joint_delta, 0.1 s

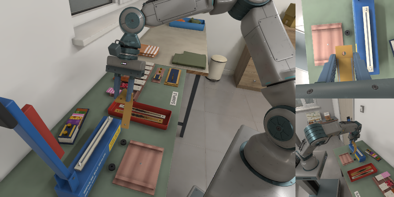R joints 35 47 76 100 -27 64 -69, 507 198 276, -15 33 -93, 91 41 0, 30. Torso joints 558. Base. Camera 178 515 609, 47 -65 -59, -78 -62 7

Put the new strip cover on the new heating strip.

R451522471392490564474497 B500500500
